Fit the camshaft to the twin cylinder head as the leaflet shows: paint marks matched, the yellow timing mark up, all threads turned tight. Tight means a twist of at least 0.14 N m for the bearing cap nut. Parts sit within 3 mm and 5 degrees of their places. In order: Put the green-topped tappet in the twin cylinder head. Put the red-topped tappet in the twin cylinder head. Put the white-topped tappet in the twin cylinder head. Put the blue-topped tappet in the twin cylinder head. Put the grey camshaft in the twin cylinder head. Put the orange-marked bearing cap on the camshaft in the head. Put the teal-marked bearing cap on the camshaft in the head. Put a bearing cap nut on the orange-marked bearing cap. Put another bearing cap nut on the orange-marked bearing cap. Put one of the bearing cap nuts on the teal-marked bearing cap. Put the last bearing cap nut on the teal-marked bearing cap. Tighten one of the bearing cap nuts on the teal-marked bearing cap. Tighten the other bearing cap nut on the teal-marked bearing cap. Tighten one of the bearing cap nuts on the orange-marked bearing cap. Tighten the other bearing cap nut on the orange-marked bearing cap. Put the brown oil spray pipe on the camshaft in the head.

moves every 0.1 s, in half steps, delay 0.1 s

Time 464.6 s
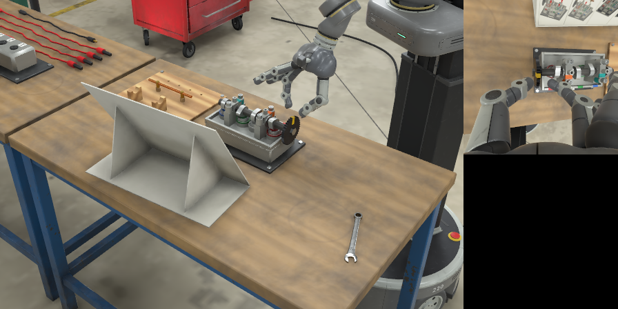C536 R540710596465593485427483566026t500474676i530624657m500524678r470623659e601555620

R500536500
R500540500498498499500
R500534500
R501518503
hold
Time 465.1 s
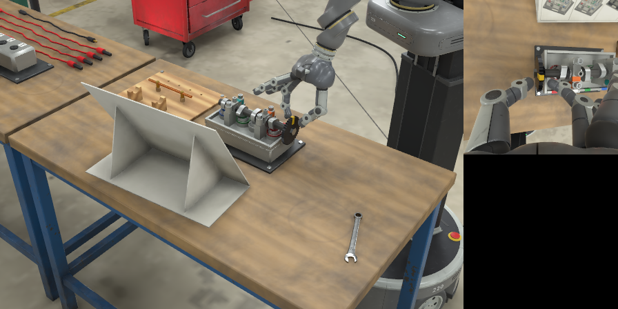C536 R540719596466593484426484566026t500474676i530624657m500524678r470623659e596561613

R500500500
Rt500504500m500496500r500502498
Rt500505500m500495500
Rm500495500
Rt500505500m500495500
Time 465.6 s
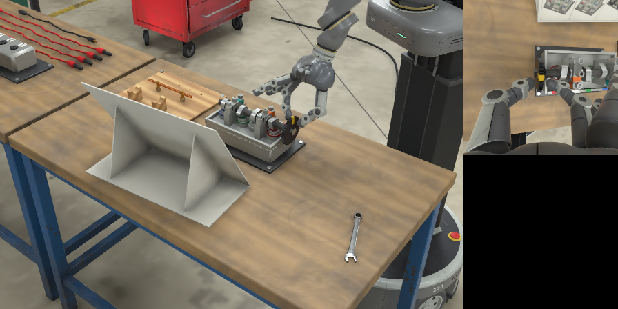C536 R540719596466593484426484566020t500477676i530624657m500520678r470622659e595561613

Rt500505500m500495500
Rm500495500
Rt500505500m500495500
Rt500504500m500495500
Rt500504500m500495500
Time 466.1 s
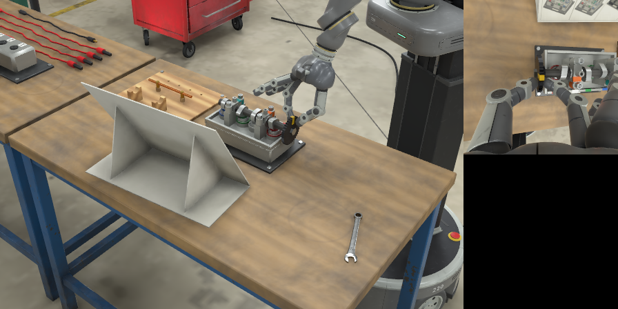C536 R540719596466593484426484566007t500483676i530624657m500513678r470622660e595561613

Rt500501500m500498499
Rt500504498i500497503m500493496r500501499
Rt500507497i500494505m500488494r500497503
Rt500508496i500493506m500487494r500493506
Ri500492506m500487495r500491507
Ri500492506r500491506
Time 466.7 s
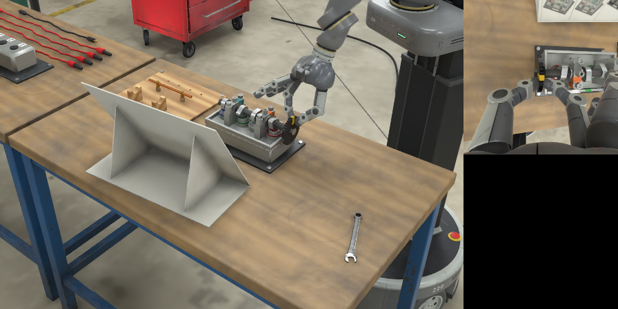C536 R540719596466593484426484566003t500485675i530618662m500512678r470617663e595561613

Ri500492506r500493505
Ri500492505r500494504
Ri500492505r500493504
R501500498505500498500i500492505r500495503
R499498497509500493500i500492505r500496502
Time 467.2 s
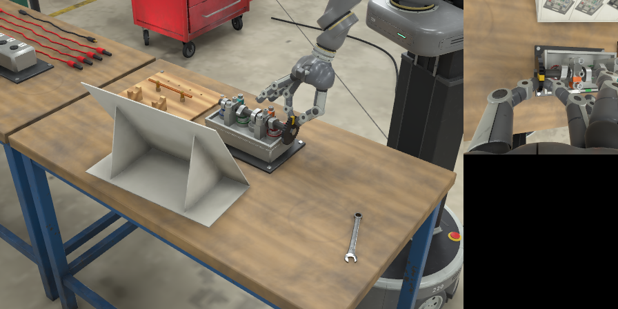C536 R540719596466593485426484566003t500485675i530606670m500511678r470605672e595561613

R496496494511500489500i500492504r500496502
R496496494513500490500
R496496494509500493500i500496502r500496502
R498496495509500493500i500497501r500496502
hold
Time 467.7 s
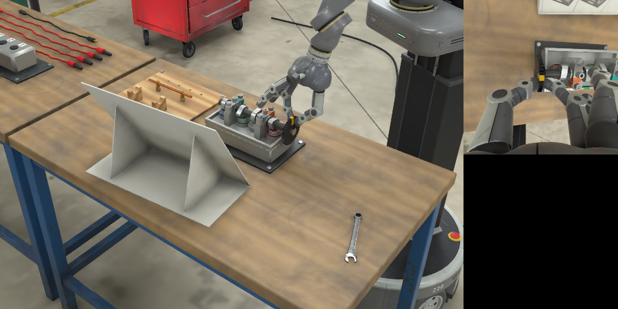C536 R539718595473596494425483564003t500485675i530597675m500511678r470600674e593561615

R498498499
R500498500501500498500r500498501
hold
hold
hold
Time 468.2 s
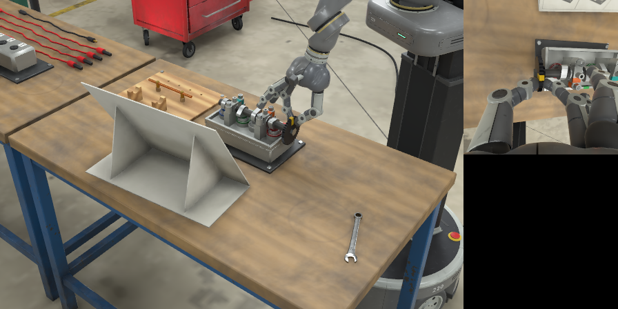C536 R539718595475597497425483564003t500485675i530595676m500511678r470597676e591561616

hold
Rt500504499m500493498
Rt500500501m500499500
Rt500498500m500501500
Rt500497499m500503499
Rt500496499m500504499
Rt500492500i500509496m500509500r500508496
Ri500519490m500509500r500516490
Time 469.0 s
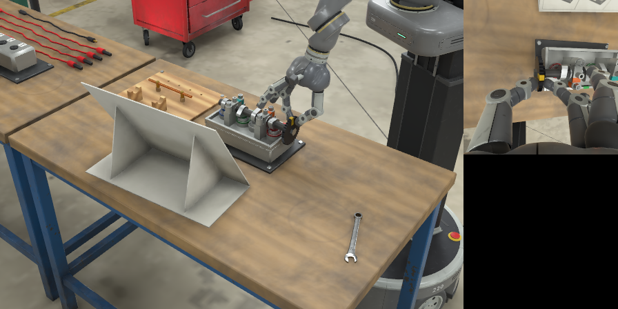C536 R539718595475597496425483564009t500482675i530595676m500515678r470597676e591561617

Ri500520488r500516490
Rt500497500i500516489r500516489
Ri500512490r500513490
Ri500509493r500510492
Rr500506495
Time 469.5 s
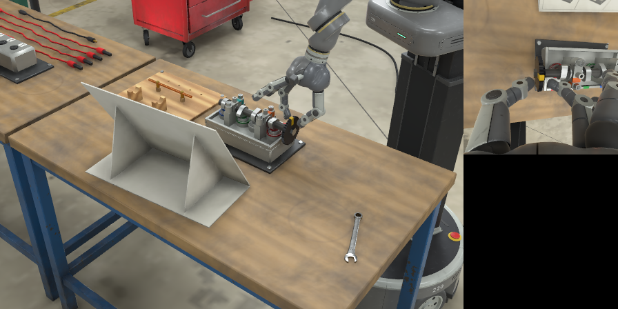C536 R539718595475597497425483564025t500475675i530618662m500523678r470618662e591561617

Ri500503498
Rr500502499
hold
R499490502
R499472502
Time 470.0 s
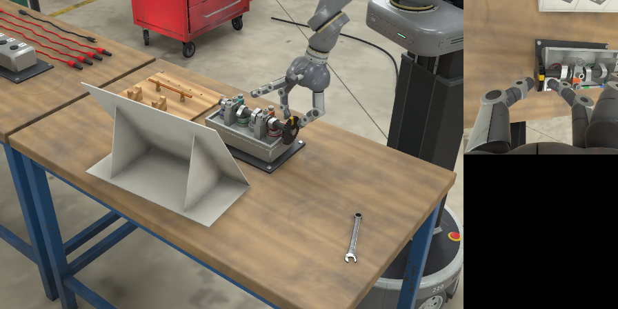C536 R539718595475597497425483564025t500475675i530625657m500523678r470625657e591561617

R493450506502496501500r500502498
R482434518504492500500e510464571
R464436535507484499500e497468581
R443450554509476499500e484480571
R433470563511470500500
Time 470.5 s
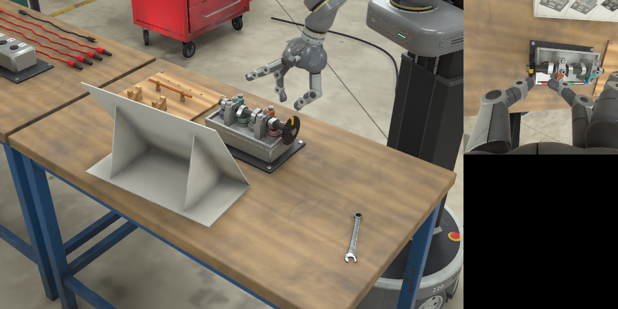C536 R534704599475597498421481558025t500475675i530625657m500523678r470623659e594553631

R429486566511468500500
R430496569511468500500
R430502569512468503500
R430506569511468505500
R430510569511468505500
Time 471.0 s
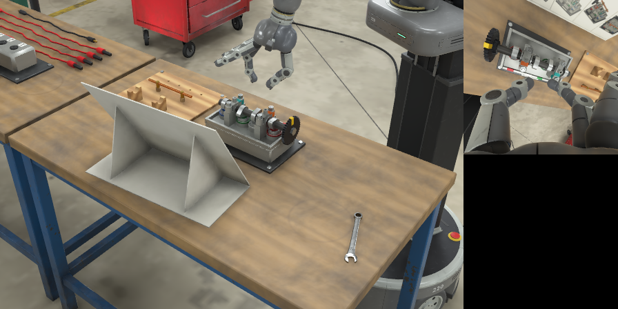C536 R515700618475597500407476529025t500475675i530625657m500523678r470623659e584553644

R429514568510468506500
R429516568510468506500
R432518569510468506500
R432520569510468508500
R430524569507468509500
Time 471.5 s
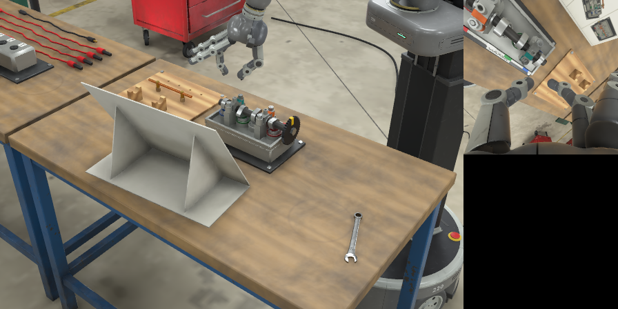C536 R495704637470595501405470495026t500475675i530625657m500523678r470623659e572559654

R430526569507468509500
R432528569507468509500
R433530568506468511500
R433532568506468511500
R433534568504470510500
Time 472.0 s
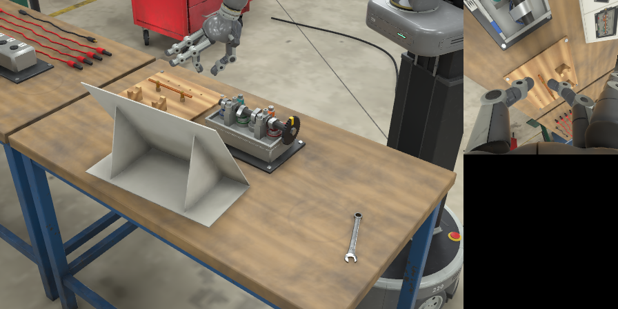C536 R476712656463593497414464463026t500475675i530625657m500523678r470623659e559569670

R433536568504470512500
R433536568504470512500
R435538564502470512500
R437540563502470512500
R450536553500476511500
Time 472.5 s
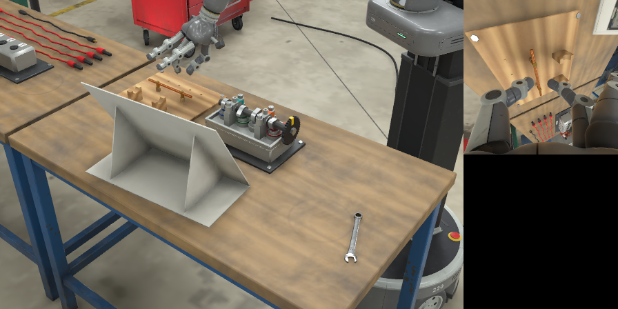C536 R459721673457590490431460440026t500475675i530625657m500523678r470623659e552587698

R469532533499486508500e502566564
R486524514500494504500e499540530
R495514502e498518510
R497506501499500502500e497506501
hold
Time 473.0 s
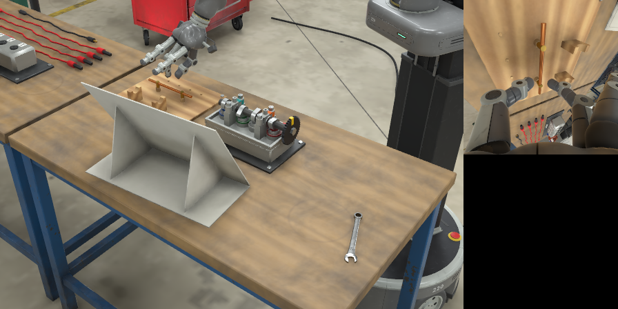C536 R449730683453587483444456430026t500475675i530625657m500523678r470623659e551603713

R501500498
hold
hold
hold
R496514494500498500500
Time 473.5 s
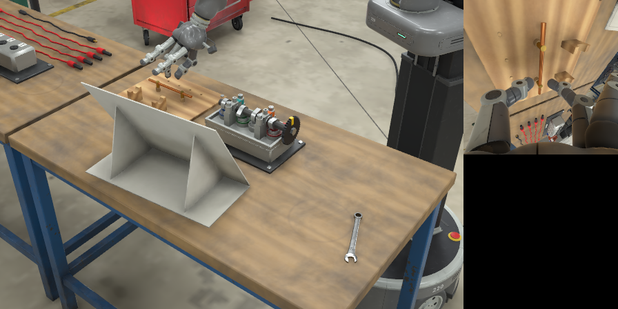C536 R449730683453587483444456430026t500475675i530625657m500523678r470623659e551603713

R490526487
R489532485501500498500
R490530487
R493528486
R491524490
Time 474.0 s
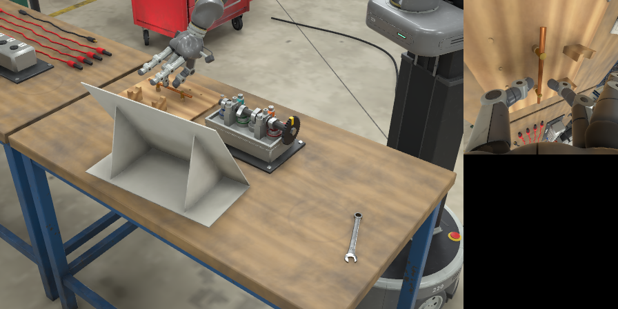C536 R446738679454587483444457430026t500475675i530625657m500523678r470623659e547608711

R496514494
R500504500
hold
Rt500503500m500497500r500502498
Rt500504500m500496500
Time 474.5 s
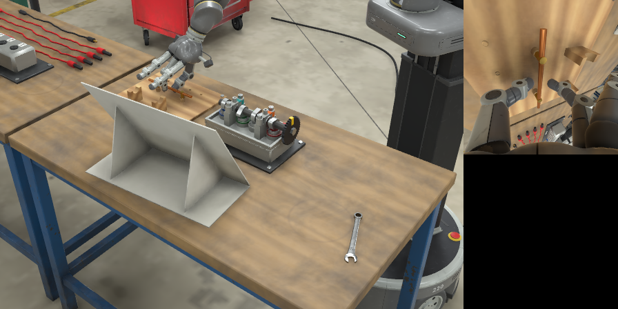C536 R445740679454587483444456430025t500475675i530625657m500523678r470623659e545611709

Rm500496500
Rt500504500m500496500
Rt500504500m500496500
Rm500496500
Rt500504500m500496500
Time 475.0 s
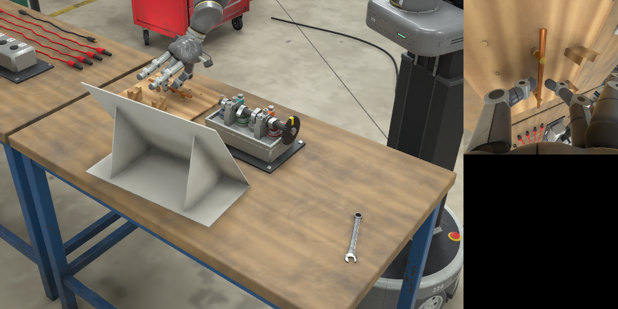C536 R445740678454587483444456429014t500480675i530625657m500517678r470622659e545611709

Rt500504500m500496500
Rm500496500
Rt500504500m500496500
Rt500499500m500499500
Rt500505498i500498501m500492496r500501499
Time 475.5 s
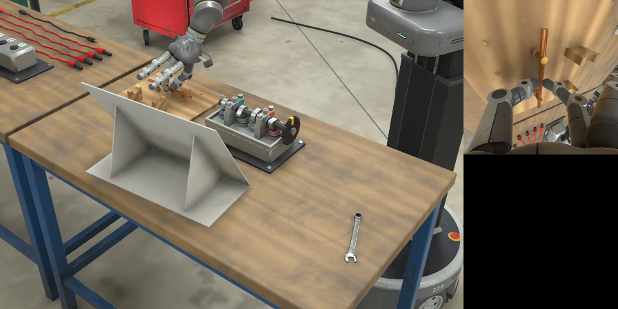C536 R445740679454587483444456430006t500484676i530625657m500513678r470622659e545611709

Rt500510496i500495505m500484492r500497503
Rt500514494i500491507m500480490r500493506
Ri500491507m500481491r500491507
Ri500492506r500491507
Ri500492505r500493505
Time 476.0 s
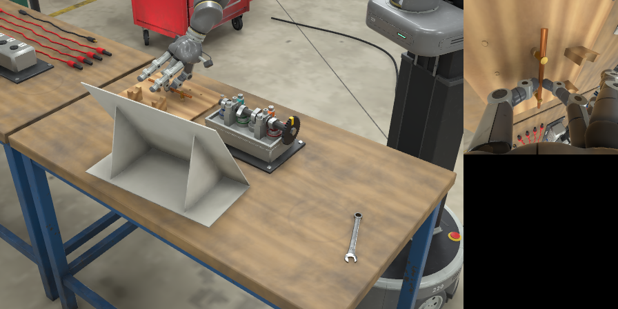C536 R445740678454587483444456429003t500485675i530614666m500512677r470614666e545611709

Ri500492505r500495503
Ri500493504
R500498500i500492504r500496502
R500490500i500493504r500494503
R500478500i500494503r500493504
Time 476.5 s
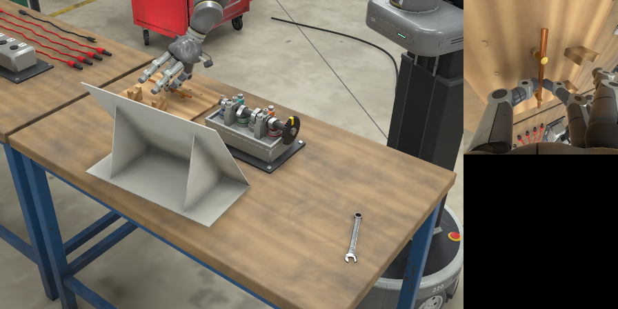C536 R445740678454587483444456429003t500485675i530602673m500512677r470606671e545611709

R502466501i500494503r500493503
R503454497i500496501r500494503
R508434490
R516418483i500498500r500496502
R532414470
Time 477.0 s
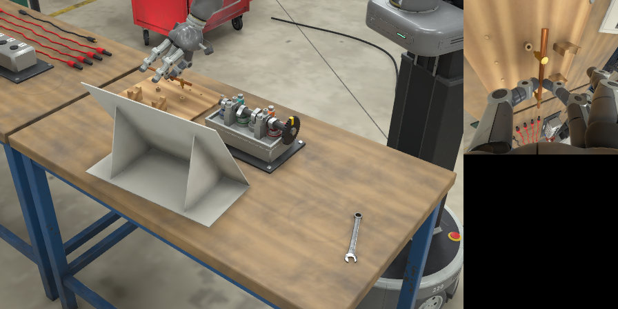C536 R447726677453587483444456430003t500485675i530595676m500512677r470597675e549602709

R544418456497500501500
R553428444
R562438439497498501500
R566446434
R568456431497500501500
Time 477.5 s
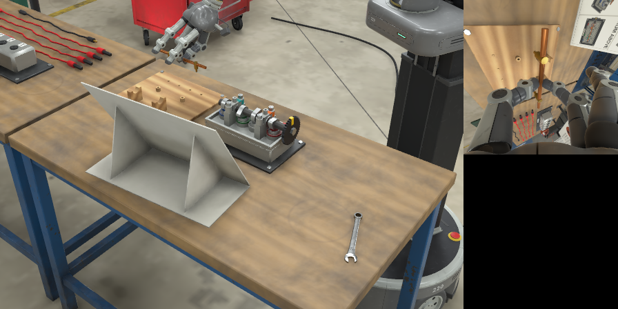C536 R461706663452586481445454430003t500485675i530594676m500512677r470595676e560579701

R571468428
R574480427497500501500
R570490430
R564498434498500499500
R564502434497500501500e524474421
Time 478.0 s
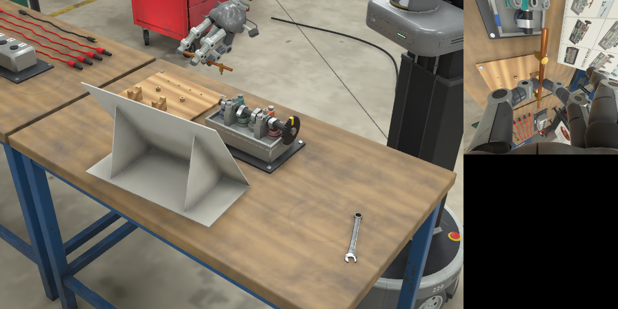C536 R480699644450584480446451431003t500485675i530594676m500512677r470595676e569562677

R567506432497500501500
R570510431497500501500e522484431
R573514428e519488439
R570516431499500502500e518492440
R563516437e515498443
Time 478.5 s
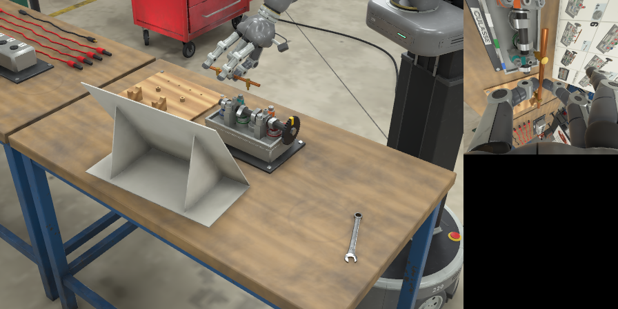C536 R500702624449583478446449433003t500485675i530594676m500512677r470595676e576556657

R550518452e508502454
R530522469498500499500e494508467
R515520485e489512480
R507514494
hold
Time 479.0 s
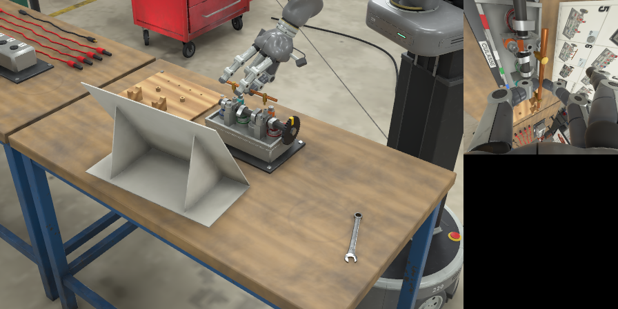C536 R509707615449583477446448433003t500485675i530594676m500512677r470595676e576557646

R501500498
R500500500
hold
hold
R500506500499498502500
R500512500
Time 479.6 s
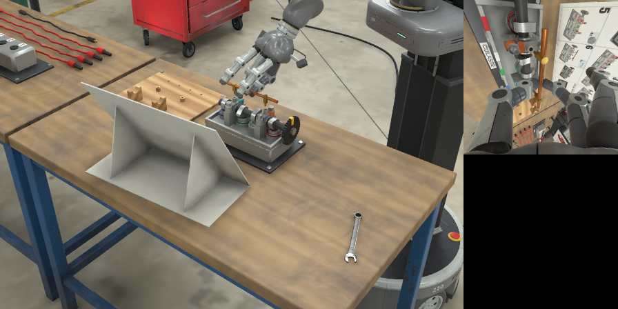C536 R509708615448582477447448433003t500485675i530594676m500512677r470595676e576558645

R502514501
R502510501502500501500
R502508501
R500510500
R500510500
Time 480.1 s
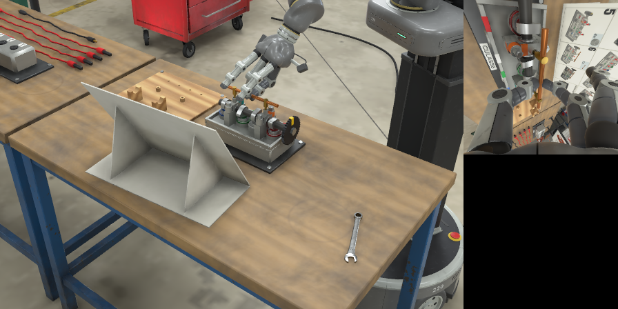C536 R510711615448582477448448432003t500485675i530594676m500512677r470595676e573560644

R500510500
R500510500
R500510500t500509496m500486494
Rt500503499m500495498
Rt500499500m500501500
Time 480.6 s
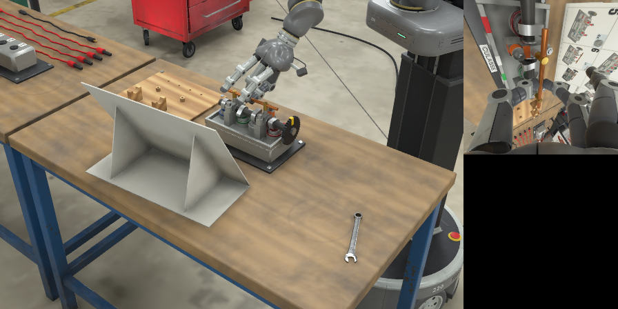C536 R510714615448582477448448433003t500486675i530594676m500512677r470595676e570562643

Rt500497500m500502500
Rt500496500m500502500
Rt500495500m500503500
Rt500494501i500513493m500506500r500514492
R500500500t500495501i500522488r500519489
Rr500520488
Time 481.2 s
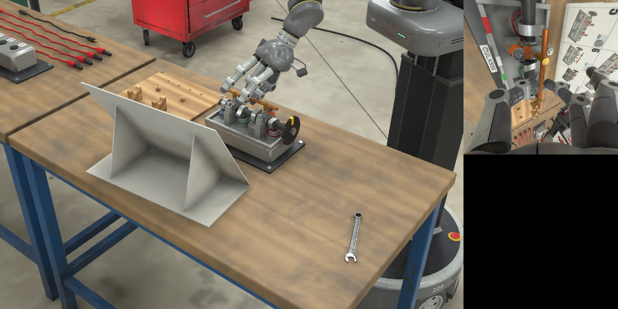C536 R510714615448582477448448433014t500480675i530596675m500517677r470597675e570562643

Ri500513492r500517488
Rt500498500i500510492r500511491
Ri500509493r500507494
Rr500504497
hold
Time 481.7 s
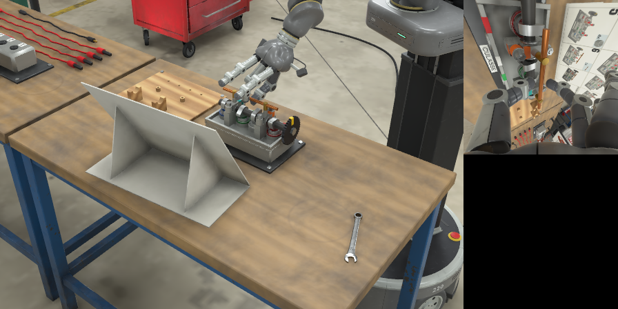C536 R510714615448582477448448433021t500477676i530621660m500521677r470622659e570562643

hold
R507482509
R512462518t500495500m500506500
R512450522t500487500m500514500
R507446525t500482500m500519500
